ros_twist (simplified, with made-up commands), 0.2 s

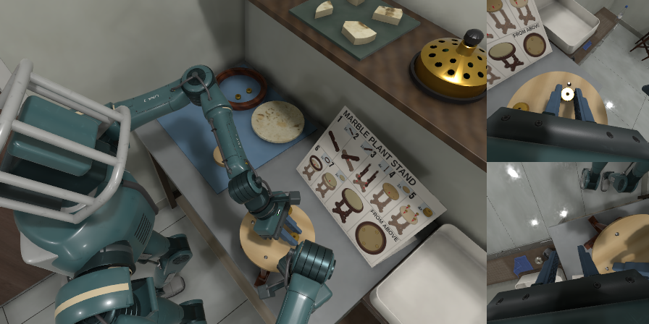R 422 -290 282, -1 -1 -100, -29 96 -1, 38. L 478 -153 243, 49 -43 -76, -65 -76 1, 23. Base. Camera 257 -426 1073, 17 53 -83, 95 -31 -1

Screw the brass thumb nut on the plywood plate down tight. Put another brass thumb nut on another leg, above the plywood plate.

right_twist: {linear: {x: 0.000, y: 0.000, z: 0.000}, angular: {x: 0.00, y: 0.00, z: 0.00}}
right_gripper: {position: 0.038}
left_twist: {linear: {x: 0.019, y: -0.023, z: -0.004}, angular: {x: 0.00, y: 0.00, z: 0.00}}
left_gripper: {position: 0.000}
cmd_vel: {linear: {x: 0.000, y: 0.000}, angular: {z: 0.00}}
